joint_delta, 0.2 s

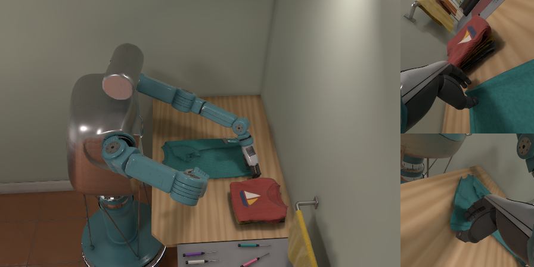R joints 117 45 -146 124 -73 13 138, 348 -148 797, -1 0 -100, -3 100 0, 37, tips 15 21 125, 21 73 126, 4 73 126. L joints 78 -12 -66 25 80 -48 -51, 635 -88 796, 12 0 -99, -30 95 -4, 36, tips 15 -22 124, 21 -73 126, 4 -73 126. Torso joints 246. Base. Camera 221 -1229 2220, 11 70 -71, 99 -14 2

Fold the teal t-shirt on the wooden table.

R496498500497499497499499t500500500i500500500m500499500 L501492505482505502486501t500501500i500500500m500500500
